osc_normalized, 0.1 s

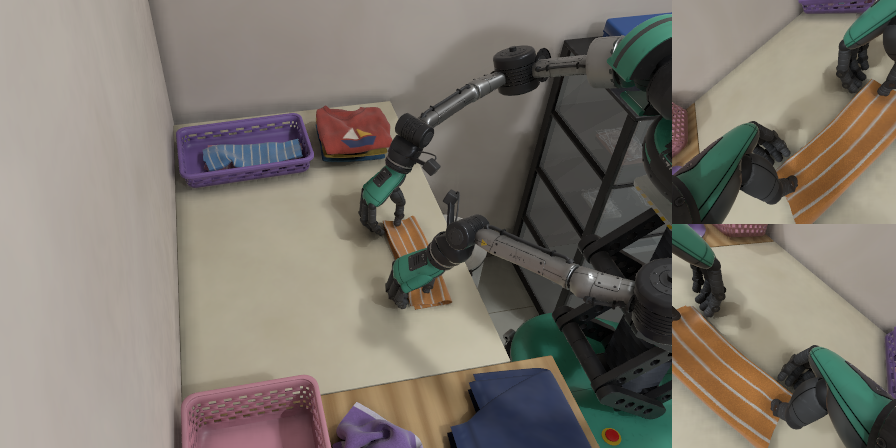R 599 -198 781, -20 11 -97, 96 20 -18, 27, tips 15 26 124, 21 68 125, 4 68 125, -12 68 121, -28 70 109. L 596 -8 785, -19 -11 -98, -96 23 16, 29, tips 15 -25 125, 21 -69 126, 4 -69 125, -12 -69 122, -28 -71 110. Base. Camera 918 780 1772, -14 -70 -69, -98 20 0

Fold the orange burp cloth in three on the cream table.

[0.003, -0.002, 0.012, 0.000, 0.000, 0.000, 0.18, 0.000, 0.000, 0.000, 0.000, 0.000, 0.000, 0.000, 0.000, 0.000, 0.000, 0.000, 0.000, 0.000, 0.000, 0.000, 0.002, 0.000, 0.010, 0.000, 0.000, 0.000, 0.17, 0.000, 0.000, 0.000, 0.000, 0.000, 0.000, 0.000, 0.000, 0.000, 0.000, -0.007, 0.000, 0.000, 0.000, 0.000, 0.000, 0.000, 0.000]
